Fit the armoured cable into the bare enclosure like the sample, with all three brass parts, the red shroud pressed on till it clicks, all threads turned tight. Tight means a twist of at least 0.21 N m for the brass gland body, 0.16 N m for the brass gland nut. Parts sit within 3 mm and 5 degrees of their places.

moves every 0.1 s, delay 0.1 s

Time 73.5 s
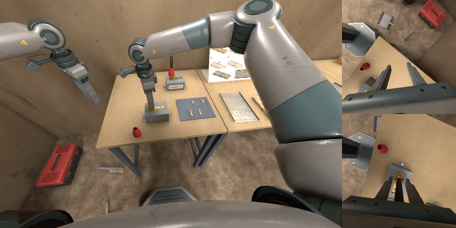C551 R478608357500600500449500586046e560521342 L411594352500600500418500557056e356527287

R501500499500423500500e501516504
R501499499500427500500
R501499499500446500500
hold
R502499499500487500500
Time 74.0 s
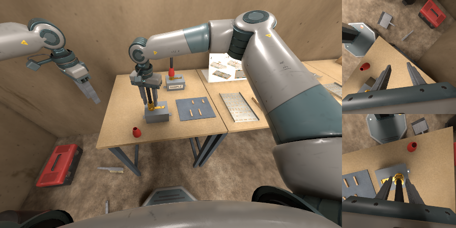C551 R478608357500600500402500521046e561526343 L411594352500600500418500557056e356527287

hold
R501499499
R501499499500500500460
R501499499500500500460
R501499499500500500460
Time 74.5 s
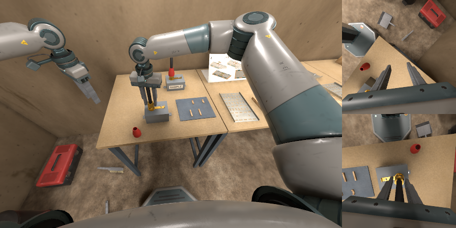C551 R478608357500600500401500514031e561526343 L411594352500600500418500557056e356527287

hold
R501499498500504500500
R501499498500521500500
R501499498500542500500
R501499499500559500500e496489497
R501499499500567500500
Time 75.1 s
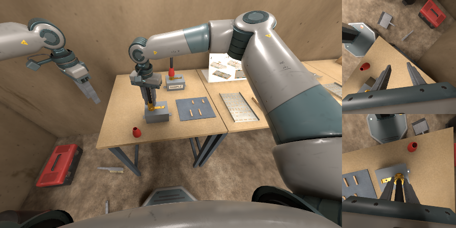C551 R478608357500600500408500538031e561525343 L411594352500600500418500557056e356527287

R501499499500569500500
R501499499500570500500
R501499499500570500500
R501499499500571500500e493486496
R501499499500571500500
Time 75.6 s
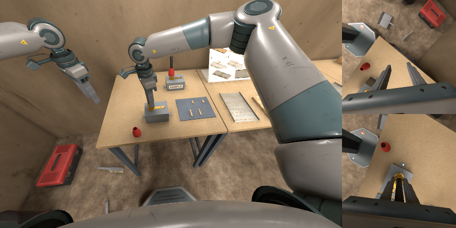C551 R478608357500600500476500597031e559519342 L411593352500600500418500557056e356527287

R501499499500571500500
R501499499500571500500
R501499499500570500500e491484494
R501499500500570500500
R501499500500570500500
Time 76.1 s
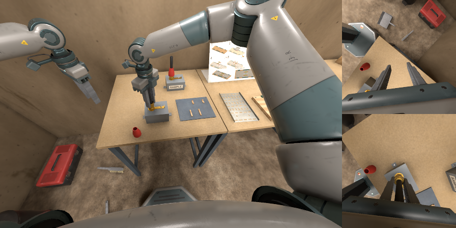C551 R478608357500600500558500581031e557514340 L411594352500600500418500557056e356527288

R501499500500571500500
R501499500500571500500
R501499500501571500500e487480490
R501499500501571500500
R502499500501571500500
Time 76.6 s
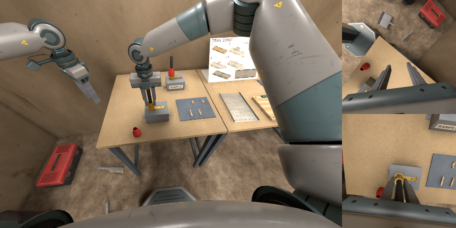C551 R478608357500600500599500490031e552505336 L411594352500600500418500557056e356527288

R502499500501569500500
R502499500500563500500
R502499500500553500500
R502499500500536500500
hold
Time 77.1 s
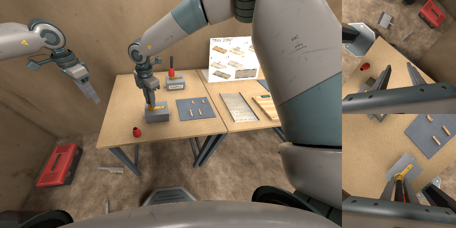C551 R478608357500600500558500418031e548498332 L411594352500600500418500557056e356527288

hold
hold
hold
hold
R502499500500504500529
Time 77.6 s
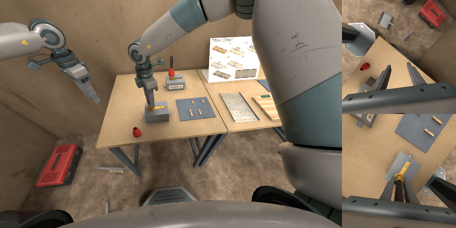C551 R478608357500600500550500414031e548498332 L411594352500600500418500557056e356527288

hold
hold
hold
R500494498
R498484497
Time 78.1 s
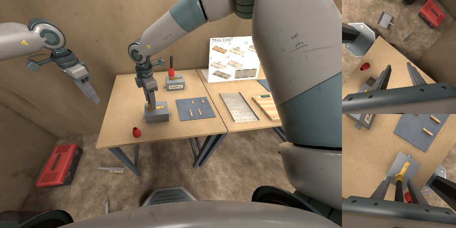C551 R478608357500600500547500412060e547497331 L411594352500600500418500557056e356527287

R492478493e492489492
R481477488e483489490
R472485478500495500500e475494491
R467494469501488499500e472500493
R470505461500478500508e474506497
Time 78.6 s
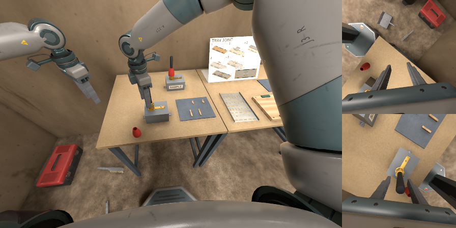C551 R471601353500600500549500413060e544493328 L411594352500600500418500557056e356527288

R475515455500467500500e478510500
R482521451500460500500e482514503
R485525450500456500500e482517504
R488526453500458500500
R489526459500463501500
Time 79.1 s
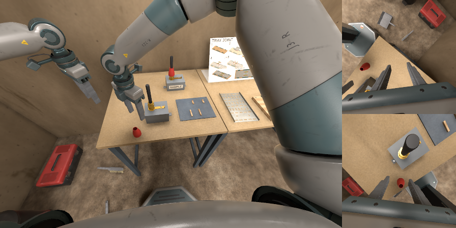C551 R461609334501600500586500449068e534497328 L411594352500600500418500557056e356527288

R493524470500473501500
R496520482500483501500
R499514490
R501508496
hold
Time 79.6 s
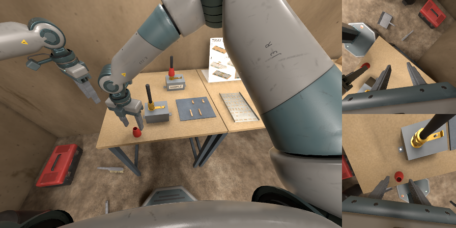C551 R459616327500600501596500472068e530501329 L411594352500600500418500557056e356527288

hold
hold
hold
R501511499500500500486
R500524499
R500535499e489528509
